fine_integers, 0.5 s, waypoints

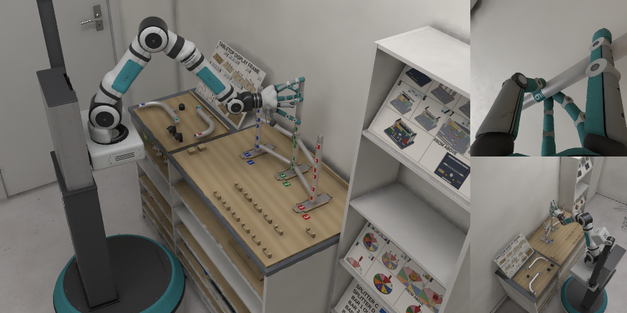R 762 -207 388, 97 -25 2, 25 97 1, 18, tips 0 -21 146, 100 -33 140, 8 12 145, -9 12 144, -89 -29 145. Base. Camera -231 -1771 1488, 34 72 -60, 91 -42 1
76240,-20745,38799,1992,15409,-1945,1794,0,-2097,14560,9986,-3261,14003,785,1239,14507,-896,1236,14426,-8914,-2888,14497,0,0,0

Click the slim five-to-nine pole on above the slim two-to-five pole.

76217,-20709,37453,2001,15414,-1934,1832,200,1206,12059,9979,-3266,14012,782,-1665,12706,-1948,-759,13704,-8956,-2863,14529,-1,-3,0
